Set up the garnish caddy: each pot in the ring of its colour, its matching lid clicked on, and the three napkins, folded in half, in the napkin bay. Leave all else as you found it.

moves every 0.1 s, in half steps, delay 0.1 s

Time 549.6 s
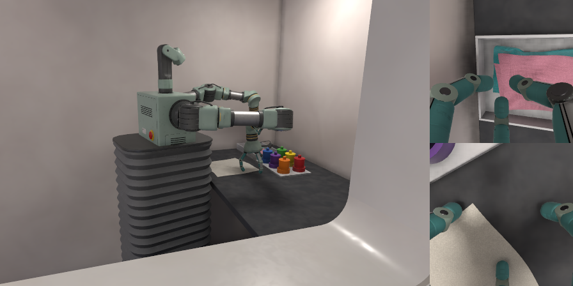C514 R552624614511599497439505421099t500442646i550529646m452530647e567549551 L568599721516595527573507432022t500519647i516490646m484491646e488533693

R512498472
R512500472m500499500
R512500472
R510500472m500501500
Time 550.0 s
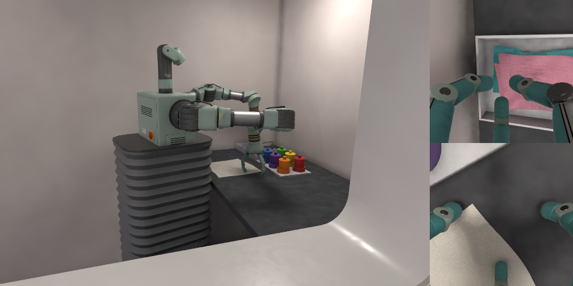C514 R554624610511599497439505421099t500442646i550529646m450528646e567549547 L568599721516595527573507432022t500519647i516490646m484491646e488533693

R512498472502500498500
R512498472
R512498472m502502501
R512498472m503502501
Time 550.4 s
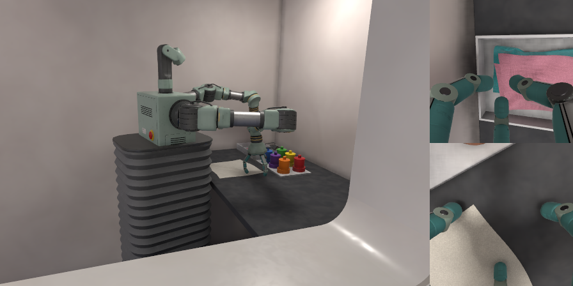C514 R556624606511599498438505421100t500442646i550529646m448528646e568549541 L568599721516595527573507432022t500519647i516490646m484491646e488534693

R512498472
R512498472
R512498472m505501500
R512498474
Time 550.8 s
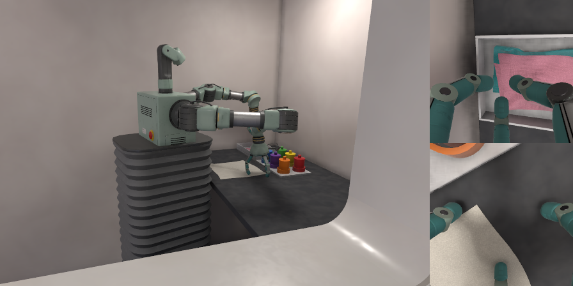C514 R558624601511599498438506421100t500442646i550529646m448529647e568548536 L568599721516595527573507432022t500519647i516490646m484491646e488534693

R510498474
R510498474m503500500
R510498472
R510498474
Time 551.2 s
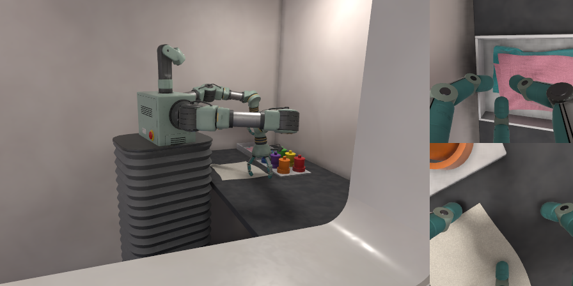C514 R561624597511599498438506421099t500442646i550529646m451530647e567548532 L568599720516595527573507432022t500519647i516490646m484491646e488534693

R509500476
R508500483
R506498485m501500500
hold
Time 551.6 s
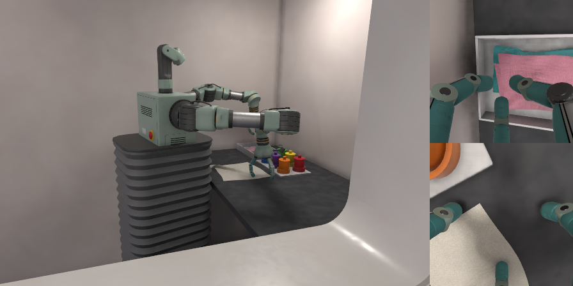C514 R562624594511599498438506421099t500442646i550529646m451529647e567548527 L568599720516595527573507432022t500519647i516490646m484491646e488534693

R501498494
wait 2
Rm501500500
hold
R498498498
R501500494500500500500
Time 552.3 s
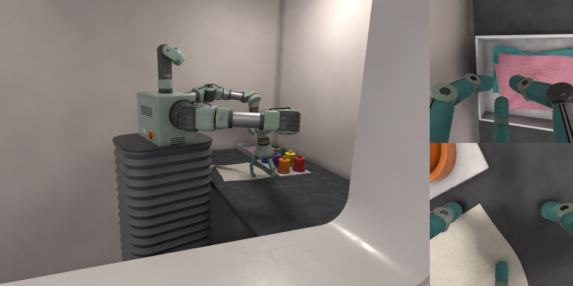C514 R563624593511599498438506421099t500442646i550529646m450529646e567548526 L568599720516595527573507432022t500519647i516490646m484491646e488534693

R502500488m500500501
R504500483
R505500481
R505500481
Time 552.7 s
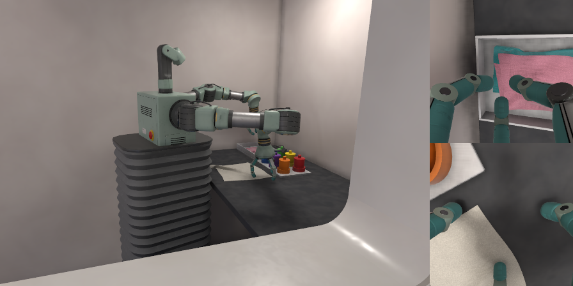C514 R563624591511599498438506422100t500442646i550529646m447528647e566548525 L568599721516595527573507432022t500519647i516490646m484491646e488534693

R505500481m504501500
R505500481m505502500
R505500481498500500500m506502500
R505498481
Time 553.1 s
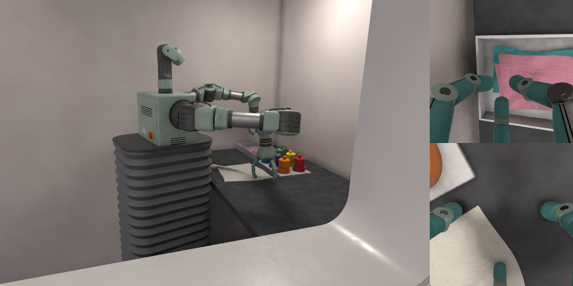C514 R565624588511599498438505422100t500442646i550529646m448528647e566548522 L568599721516595527573507432022t500519647i516490646m484491646e488534693

R505498481m505502500
R505498481
R506498483
hold
